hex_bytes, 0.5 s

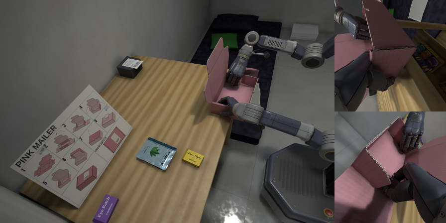R 265 813 861, -23 97 7, -42 -3 -91, 0, tips 20 41 123, 20 56 127, 5 53 125, -12 49 121, -27 48 109. L 161 810 653, -64 73 24, -38 -3 -93, 6, tips 13 -40 123, 21 -61 124, 4 -61 125, -13 -62 121, -28 -61 110. Base. Camera 1613, -10 76 65, 99 14 0

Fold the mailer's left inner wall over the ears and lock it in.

7DF82778A8008008009047D56B38158109517D37FF8F88057FD9438107EB95280F7FF7F5803800800800FFF800800800800800800800800800800800800800800800800800800
